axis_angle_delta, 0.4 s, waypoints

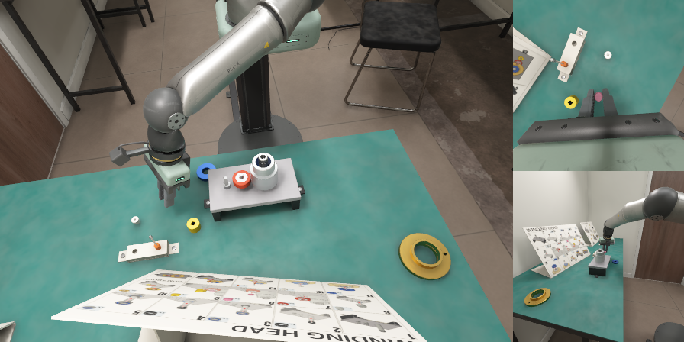R 644 -274 60, 15 -27 -95, -88 -48 0, 15. Base. Camera 1053 -98 643, -61 4 -80, 14 99 -6

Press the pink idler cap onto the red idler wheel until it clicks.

position: -0.2 10.4 6.0; rotation: -0.01 0.09 -1.00 5.6; gripper: 0.0
base: 0.0 0.0 0.0
